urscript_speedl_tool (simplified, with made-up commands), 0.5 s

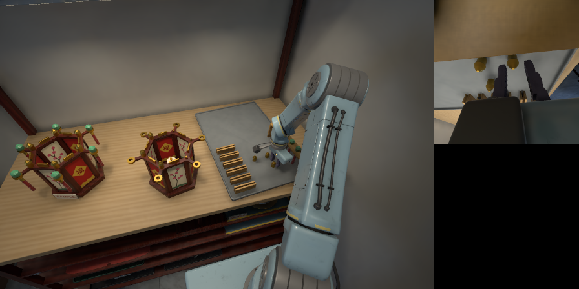R 247 703 591, 0 100 0, 42 0 -91, 28. Base. Camera 747, 0 72 69, 100 0 0

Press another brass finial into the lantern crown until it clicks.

speedl(in_tool([0.000, 0.003, 0.030, 0.00, 0.00, 0.00]), a=5)
rq_move(175)
set_base([0.000, 0.000, 0.000])
